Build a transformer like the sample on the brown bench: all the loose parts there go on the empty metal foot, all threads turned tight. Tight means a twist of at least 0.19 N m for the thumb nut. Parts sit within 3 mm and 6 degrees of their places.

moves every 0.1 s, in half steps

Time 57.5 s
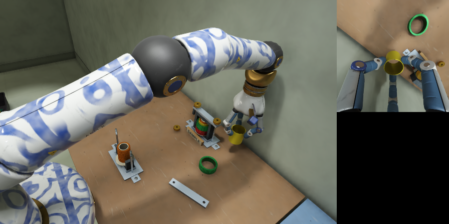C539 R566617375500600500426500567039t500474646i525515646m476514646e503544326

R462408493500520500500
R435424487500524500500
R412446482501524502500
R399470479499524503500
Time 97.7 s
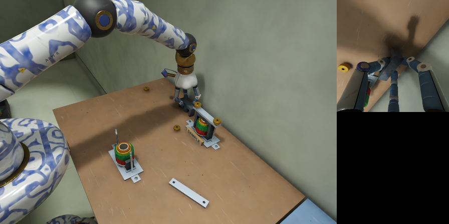C539 R528636431512599507582486556033t500481648i521517649m479517649e463542378

R501498497501500502500t500501500i499500500m501500500
R505498496497500505500t500499500i501501500m499500500
R508498498496500508500t500499499i502501500m498501500
R511500496493500511500t500498499i503501500m497501500
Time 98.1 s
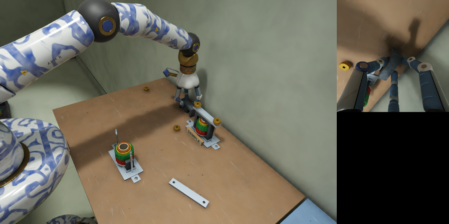C539 R529635430508600506582490556036t500478648i522518649m478517649e465544378

R513500494492500513500i503501500m497502500
R513502494491500511500t500491499i506501499m494502499
R509502495494500508500t500485498i509502498m491502498
R503502497497500505500i507500498m493500498
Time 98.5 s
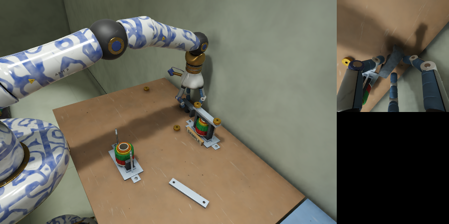C539 R531636429500600500583500556052t500467647i529519648m471519647e468556379

Rt500494500i503499499m497499499
Rt500500501
hold
Rt500502500i499499500
R500498500m500499500
hold
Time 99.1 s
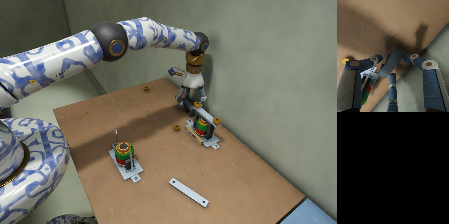C539 R531636429500600500583500556054t500465647i530518647m470518647e469557379

R504500499500504500500
R506500498500506500500
hold
R501500497500502500500
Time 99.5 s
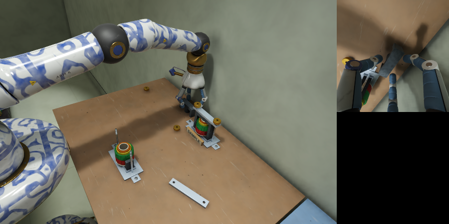C539 R532636429500600500584500554054t500465647i530518647m470517647e469558379

hold
hold
Rt500507500i495497500m505497500
Rt500504502i497498501m504498501
Rt500504502i497498501
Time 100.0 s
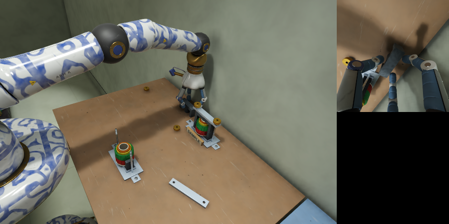C539 R532636428500600500584500554046t500470647i527516647m472516647e469558379

Rt500504502i496497501m504498501
Rt500507500i495497500m505497500
Rt500508500i495497500m505497500
Rt500509499i494496499m506497499
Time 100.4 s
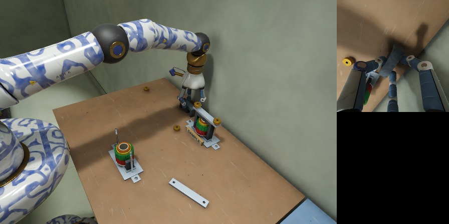C539 R532636428500600500584500554036t500475649i523513648m477513648e469558379

Rt500509498i494496499m506497499
Rt500511497i493495498m506496499
Rt500513496i494495498
Rt500514494i496495498m503495499
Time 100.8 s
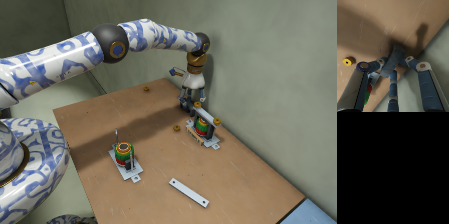C539 R532636428500600500584500554031t500478649i520514648m480514648e469558379

Rt500515493
R500498500t500515493i497495498
R500492500t500515493m502495498
R500482500
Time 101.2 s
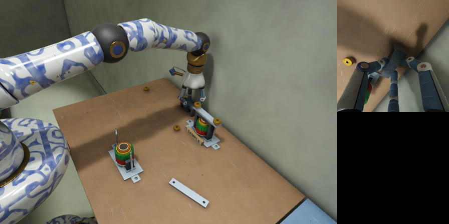C539 R532635428500600500584500554032t500481648i521516648m479516649e469558379

R497466497
R493452492
R482440476
R470436459
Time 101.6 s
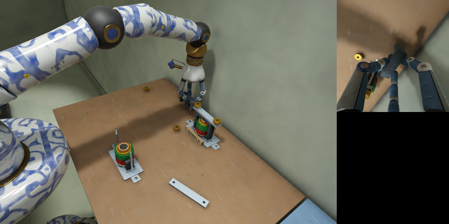C539 R529625425500600500584500554032t500482647i521517648m479517648e467548377

R456438440
R446444429
R442450422498498501500
R439454421
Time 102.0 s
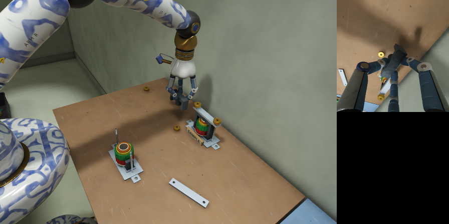C539 R518614410501600500584499554032t500482647i520517648m479517648e458523368

R439458421
R439460419
R441460418
R441460420499498503500
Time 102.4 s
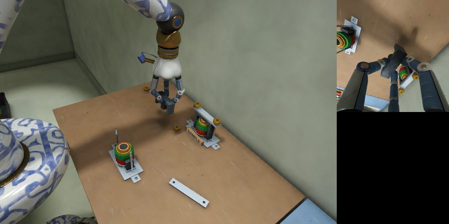C539 R506607395501600500584499554032t500482647i520517648m479517648e446506356

R439460421
R439460419
R439460419
R441460420
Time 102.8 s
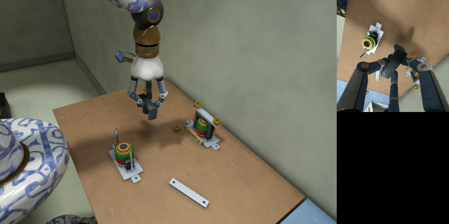C539 R491598376501600500583499555032t500482647i520517648m479517648e432496344

R441464420498498501500
R441474420
R450506434
R464540453499500503500
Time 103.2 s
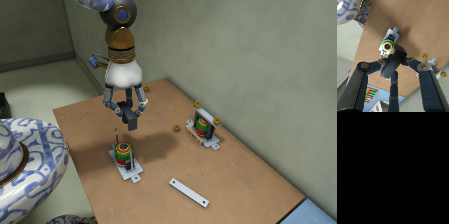C539 R480597361501600500583499556032t500482647i520517648m479517648e417491333

R484562476
R495566491
R499558498
R500544500
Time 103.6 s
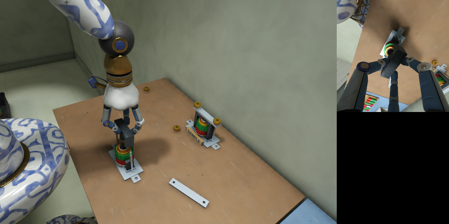C539 R479609359500600500583500556032t500482647i520517648m479517648e423492336

R500528500
R500518500
R500510500
R500506500
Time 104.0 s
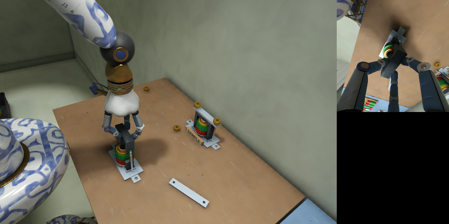C539 R479614359500600500583500556032t500482647i520517648m479517648e426493338

hold
hold
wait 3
R497500499501500497500
R494502495505498494500
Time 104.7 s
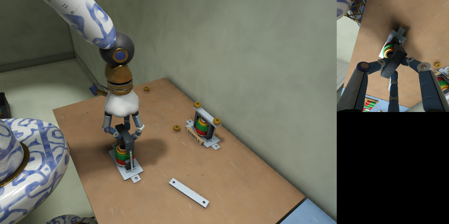C539 R478615359501600500583499556032t500482647i520517648m479517648e426493338

R494504494508498491500
R493506492508500491500
R494506495506500494500
R497508499
